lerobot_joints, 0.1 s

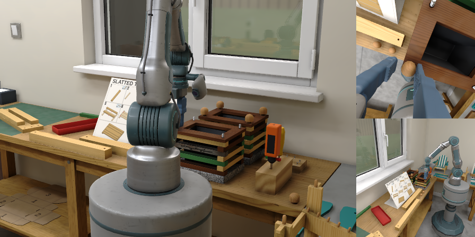R joints -2 12 126 0 43 -161, 433 15 190, -1 0 -100, -29 -96 1, 43. Torso joints 133. Base. Camera -1130 -325 647, 94 21 -27, 22 -98 0
{"j1.pos": -2.4, "j2.pos": 11.7, "j3.pos": 125.8, "j4.pos": -0.4, "j5.pos": 42.9, "j6.pos": -160.8, "grip.pos": 48, "t1.pos": 133.2, "forward.pos": 0.0, "left.pos": 0.0, "turn_left.pos": 0.0}

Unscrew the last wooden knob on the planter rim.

{"j1.pos": -2.5, "j2.pos": 11.7, "j3.pos": 126.1, "j4.pos": -0.3, "j5.pos": 42.7, "j6.pos": -153.8, "grip.pos": 48, "t1.pos": 133.1, "forward.pos": 0.0, "left.pos": 0.0, "turn_left.pos": 0.0}
